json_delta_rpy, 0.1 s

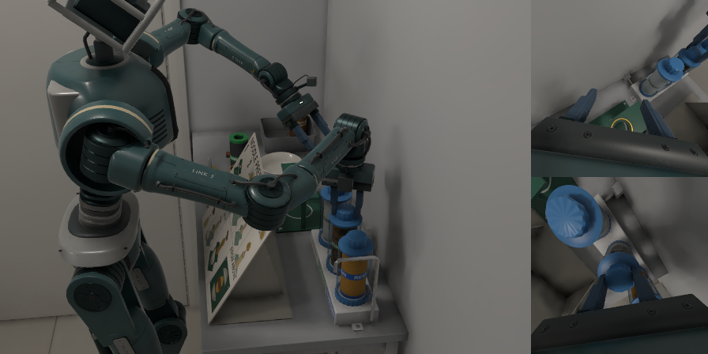R 542 -84 203, 0 -1 -100, 94 -35 0, 43. L 521 214 230, 55 -48 -69, -65 -76 0, 77. Base. Camera 267 -1341 1070, 6 85 -52, 100 -8 -1

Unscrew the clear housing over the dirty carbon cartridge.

{"right": {"position": {"x": 0.1, "y": 0.0, "z": 0.5}, "rotation": {"roll": 0.1, "pitch": 0.0, "yaw": 12.3}, "grip": 0.29}}
